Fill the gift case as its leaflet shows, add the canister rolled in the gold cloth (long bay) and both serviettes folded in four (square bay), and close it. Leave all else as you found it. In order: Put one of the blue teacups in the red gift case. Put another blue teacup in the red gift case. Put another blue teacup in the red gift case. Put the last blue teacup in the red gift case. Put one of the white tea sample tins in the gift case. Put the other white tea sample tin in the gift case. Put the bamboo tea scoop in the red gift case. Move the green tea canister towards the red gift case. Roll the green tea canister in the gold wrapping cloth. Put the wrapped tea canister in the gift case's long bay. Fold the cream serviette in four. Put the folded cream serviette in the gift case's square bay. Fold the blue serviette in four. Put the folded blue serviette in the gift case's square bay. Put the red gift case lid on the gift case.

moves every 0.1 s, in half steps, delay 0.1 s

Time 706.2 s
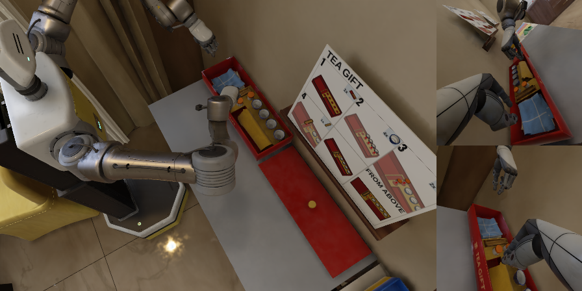C566 R499746402513598512530485594000t517541635i518554635m507547580r489544571e487653300 L476737467526596504433515572007t516466634i517433636m507453580r489457571e383633494

R532498422503530504500
R535498421503530504500i500502501
R537500418502532505500
R541500415502532505500e478494449
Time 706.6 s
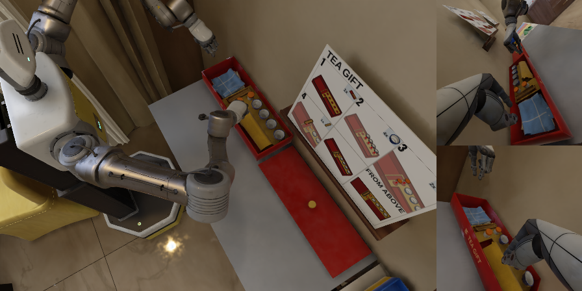C566 R506746385512599511552484584000t517542635i518555636m507547580r489544571e484654285 L476737466526596504433515572007t516466634i517433636m507453580r489457571e383633494

R541498415501532503500t501506498i500497499m500500499
R543496416501530503500t501506498m500500498r500500498
R536498428501524503500m500500497r500500497
R527498448501518503500
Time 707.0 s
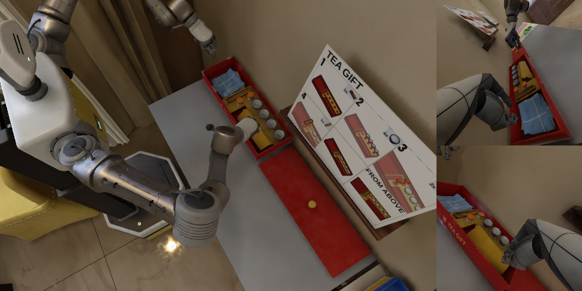C566 R515746367511599510570485570000t517543635i518555636m507547579r489544570e478653272 L476737466526596504433515572007t516466634i517433636m507453580r489457571e383633493

R513500473t501505498i501498499r500500499
R502500492500504500500
R497498501t500503499i500501500
Rm500500501r500500501
